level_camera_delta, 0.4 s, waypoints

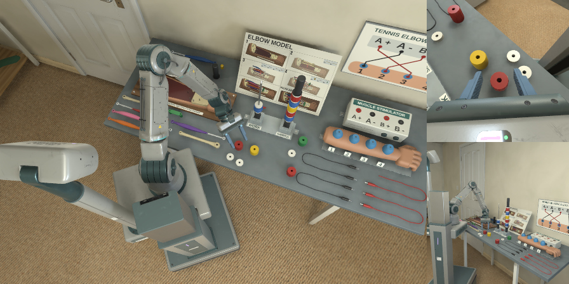R 16 1263 532, 37 70 -60, -85 1 -52, 58. Base. Camera 1324, -7 92 39, 100 8 0

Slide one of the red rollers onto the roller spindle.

R500537499501500501500 B500500500
